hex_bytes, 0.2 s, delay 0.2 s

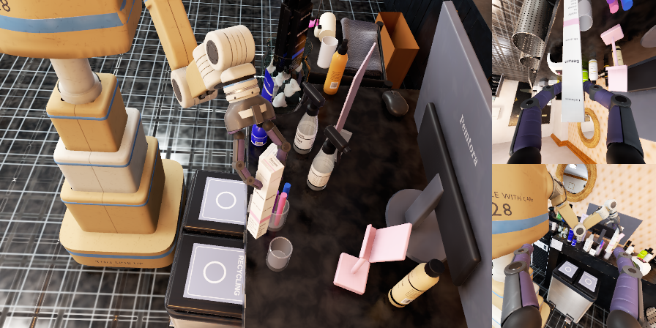R -576 509 574, 94 7 33, 33 -24 -91, 126, tips 0 -74 146, 0 74 147. L 71 573 387, 32 69 -64, 87 5 49, 25, tips 0 21 146, 0 -21 147. Camera 1760, 4 81 59, 100 -6 0

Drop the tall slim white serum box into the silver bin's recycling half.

8008008008008008000008008008008008008009EF6C488685481684EEAC800800800800800800
